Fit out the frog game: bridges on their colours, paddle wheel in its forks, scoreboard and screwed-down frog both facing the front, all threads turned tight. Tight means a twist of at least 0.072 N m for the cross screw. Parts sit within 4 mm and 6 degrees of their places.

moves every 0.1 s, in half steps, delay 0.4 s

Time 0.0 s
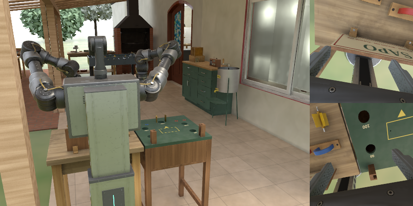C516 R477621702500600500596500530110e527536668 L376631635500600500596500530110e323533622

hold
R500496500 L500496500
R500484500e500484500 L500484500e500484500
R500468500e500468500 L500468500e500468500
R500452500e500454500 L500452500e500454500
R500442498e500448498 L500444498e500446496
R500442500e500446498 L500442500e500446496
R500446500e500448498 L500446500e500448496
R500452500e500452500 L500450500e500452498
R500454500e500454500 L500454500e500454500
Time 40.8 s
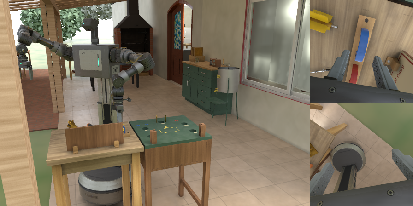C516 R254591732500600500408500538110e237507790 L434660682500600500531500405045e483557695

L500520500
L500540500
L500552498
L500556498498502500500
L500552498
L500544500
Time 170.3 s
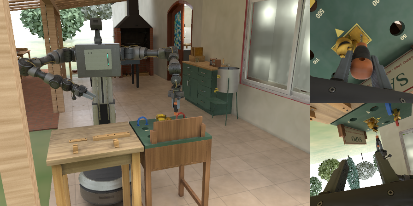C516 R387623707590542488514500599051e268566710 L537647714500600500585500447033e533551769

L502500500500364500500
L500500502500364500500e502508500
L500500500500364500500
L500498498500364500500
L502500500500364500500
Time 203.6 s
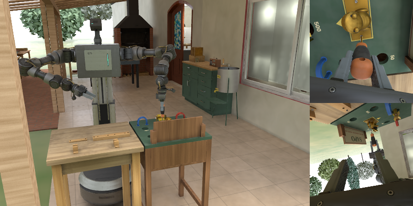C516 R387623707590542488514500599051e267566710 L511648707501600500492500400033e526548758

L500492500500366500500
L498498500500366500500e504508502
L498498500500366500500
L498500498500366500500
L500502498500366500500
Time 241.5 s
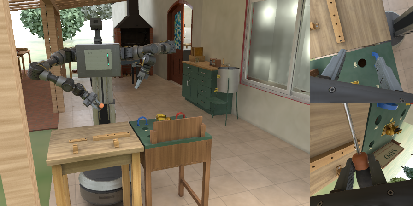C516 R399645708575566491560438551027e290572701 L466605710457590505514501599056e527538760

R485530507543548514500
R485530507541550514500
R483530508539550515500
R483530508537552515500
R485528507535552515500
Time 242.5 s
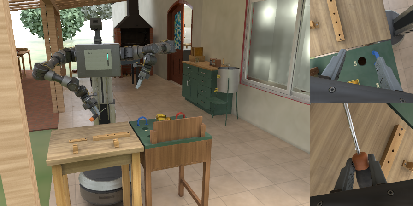C516 R391660711552586495573453450027e300573699 L467605710457590505514501599056e527537761

R485526507526558518500
R487524507526558518500
R486522505524560518500
R486520505522560518500e532508499
R488518505518560519500e534506499
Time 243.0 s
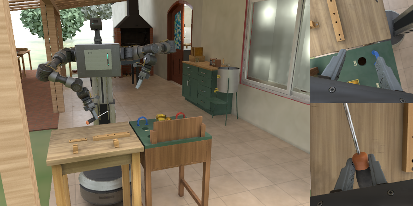C516 R387667712538593498545480413027e306575699 L467605710457590505514501599056e527537761

R490516505516560519500e534508501
R490514505516560519500e534512503
R490514503514560519500e532512503
R486522503512562519500e533518505
R485534507510562519500
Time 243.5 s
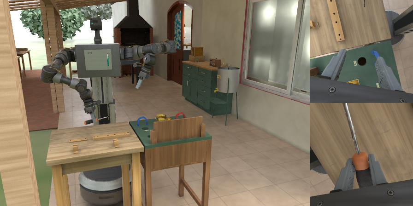C516 R384672714523597501500501400027e314578699 L467605710457590505514501599056e527537761

R481544508508560519500
R483548508506558520500
R486542505504552518500
R492530505501542516500
R494516503499528510500
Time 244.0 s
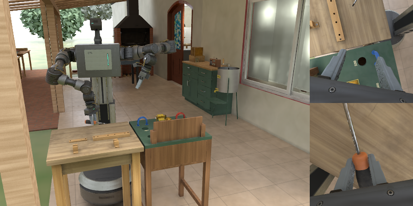C516 R381677714508600503451507413027e321582700 L467605710457590505514501599056e527537761

hold
hold
hold
R500502500502500500500
R500506500
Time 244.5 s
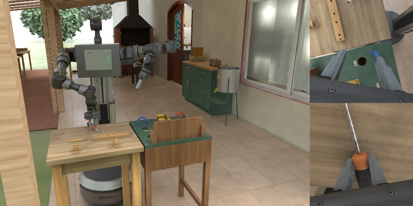C516 R378686716496600505421500439027e327590703 L467605710457590505514501599056e527537761

R502510502
R500512502
R500512500
R498510500
R500510500
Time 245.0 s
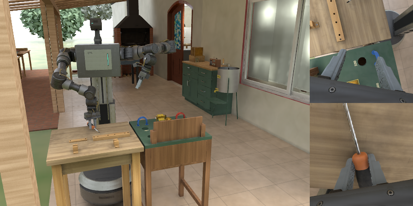C516 R378686716496600506420500440027e327590704 L467605710457590505514501599056e527537761

R500510500
R500500500
hold
hold
hold
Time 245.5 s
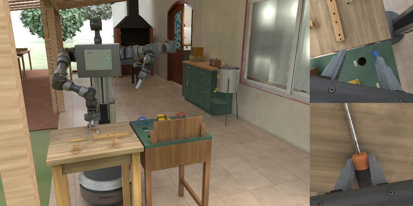C516 R378689716496600506420500440027e327592704 L467605710457590505514501599056e527537761

hold
hold
R500500500500500500510
R500500500500500502507
hold
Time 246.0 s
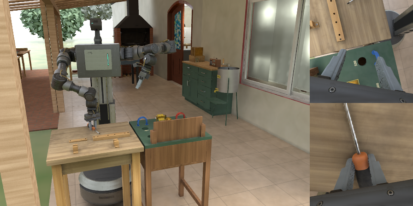C516 R378689716496600506420500440027e327592704 L467605710457590505514501599056e527537761

hold
hold
hold
R500496500
R500478498
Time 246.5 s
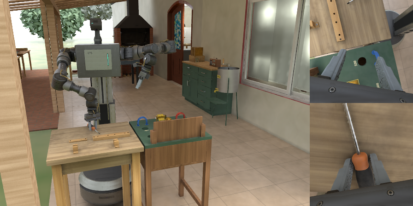C516 R378689716495600506420500440034e328592704 L467605710457590505514501599056e527537761

R500456498500500500527
R500438500e496456482
R500428502e500434476
R502412500e506408471
R500400500e506396473
R500404500e500408480
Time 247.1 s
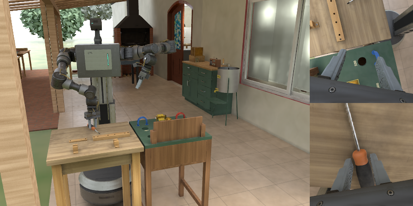C516 R378684716495600505420500440037e328590703 L467605710457590505514501599056e527537761

R500424502502500500500e503426488
R500456500e503454494
R500482500
hold
hold
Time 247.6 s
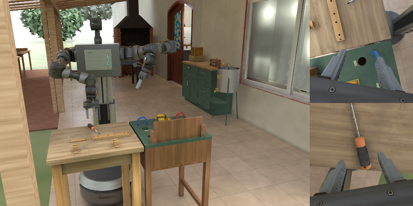C516 R378663716496600505420500440061e328570698 L467605710457590505514501599056e527537761

hold
hold
hold
hold
hold
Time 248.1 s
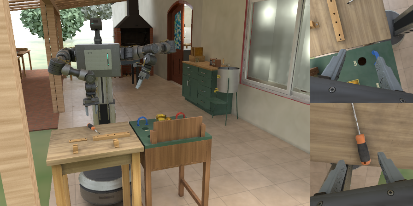C516 R378659716496600506420500440061e328564697 L467605710457590505514501599056e527537761

hold
hold
hold
hold
hold
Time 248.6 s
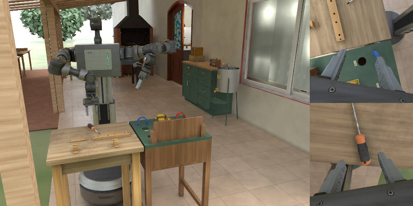C516 R378659716496600506420500440061e328564697 L467605710457590505514501599056e527537761

done
